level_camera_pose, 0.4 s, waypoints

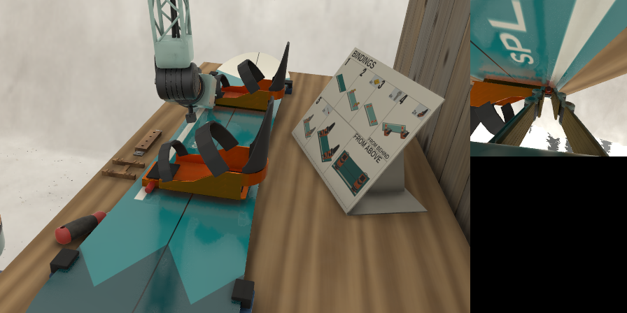R -62 455 1260, 14 44 89, -99 0 16, 19. Base. Camera 483, 3 46 89, 100 -7 0
R484614565514544589401500516019 B500500500

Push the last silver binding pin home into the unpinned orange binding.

R485611565514544589401500516020
